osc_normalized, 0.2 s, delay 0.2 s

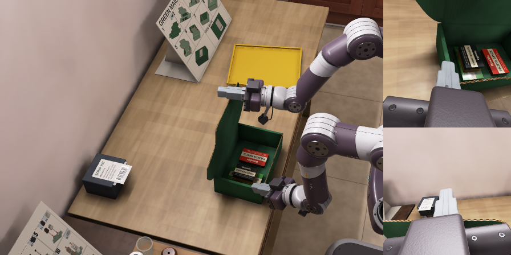R 625 -28 321, 99 16 0, 16 -99 -1, 0. L 462 129 97, 85 -25 -46, -28 -96 0, 0. Base. Camera 201 1067 1489, 29 -60 -75, -93 -36 -7

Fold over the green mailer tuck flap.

[-0.087, -0.001, -0.052, 0.000, 0.000, 0.000, 1.00, -0.004, -0.001, 0.002, 0.000, 0.000, 0.000, 1.00, 0.000, 0.000, 0.000]
